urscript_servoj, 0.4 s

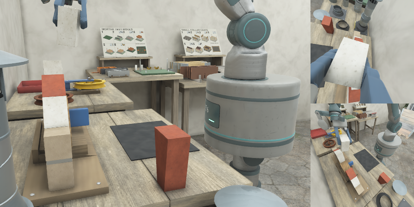R joints 4 32 79 41 67 69, 684 99 391, 16 59 -79, 99 -5 17, 59. Torso joints 220. Base. Camera 558 984 346, -17 -96 -23, -98 18 0
servoj([0.0775, 0.5556, 1.3874, 0.7127, 1.1616, 1.2040])
rq_move(87)
set_torso([0.220])
set_base([0.000, 0.000, 0.0000])

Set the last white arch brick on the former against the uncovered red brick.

servoj([-0.0861, 0.7783, 1.0838, 0.4610, 1.2603, 1.3727])
rq_move(124)
